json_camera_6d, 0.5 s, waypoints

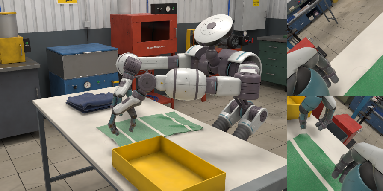R -106 80 1690, 5 95 30, -62 26 -74, 47, tips 21 25 153, 30 92 155, 6 92 155. L -92 158 1472, 3 95 31, 96 -11 24, 47, tips 22 -24 153, 30 -91 154, 6 -92 154. Base. Camera 658, -1 -96 -29
{"right": {"position": [-0.106, 0.080, 1.690], "rotation": [0.781, 0.152, -0.606, -0.623, 0.264, -0.736], "gripper": 0.047, "thumb": [0.021, 0.025, 0.153], "index": [0.030, 0.092, 0.155], "middle": [0.006, 0.092, 0.155]}, "left": {"position": [-0.092, 0.158, 1.472], "rotation": [-0.262, -0.289, 0.921, 0.965, -0.109, 0.240], "gripper": 0.047, "thumb": [0.022, -0.024, 0.153], "index": [0.030, -0.091, 0.154], "middle": [0.006, -0.092, 0.154]}, "base": [0.000, 0.000, 0.000]}

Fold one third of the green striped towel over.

{"right": {"position": [-0.214, 0.134, 1.681], "rotation": [0.535, 0.227, -0.814, -0.843, 0.204, -0.497], "gripper": 0.047, "thumb": [0.021, 0.024, 0.153], "index": [0.030, 0.092, 0.155], "middle": [0.006, 0.091, 0.155]}, "left": {"position": [-0.094, 0.191, 1.484], "rotation": [-0.526, -0.241, 0.815, 0.849, -0.198, 0.490], "gripper": 0.047, "thumb": [0.022, -0.024, 0.153], "index": [0.030, -0.091, 0.154], "middle": [0.006, -0.091, 0.154]}, "base": [0.000, 0.000, 0.000]}
